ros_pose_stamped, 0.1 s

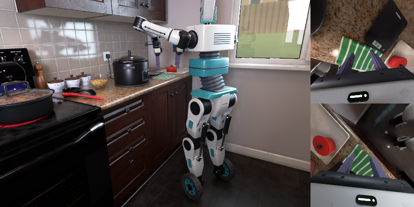R 411 0 1013, 23 -6 -97, -85 47 -23, 61. L 492 148 1012, 17 -16 -97, 86 -46 23, 62. Base. Camera -963 1103 1226, 81 -51 -31, -54 -84 -3
right_pose: {position: {x: 0.4106, y: 0.0003, z: 1.0131}, orientation: {x: -0.509, y: 0.852, z: -0.086, w: 0.083}}
right_gripper: {position: 0.0613}
left_pose: {position: {x: 0.4915, y: 0.1478, z: 1.0122}, orientation: {x: 0.855, y: 0.506, z: 0.031, w: 0.114}}
left_gripper: {position: 0.0622}
base: {forward: 0.0000, left: 0.0000, turn_left: 0.000}

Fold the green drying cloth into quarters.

right_pose: {position: {x: 0.4072, y: 0.0152, z: 1.0072}, orientation: {x: -0.460, y: 0.883, z: -0.063, w: 0.073}}
left_pose: {position: {x: 0.4992, y: 0.1437, z: 1.0064}, orientation: {x: 0.886, y: 0.455, z: 0.012, w: 0.092}}
base: {forward: -0.0001, left: 0.0000, turn_left: 0.000}
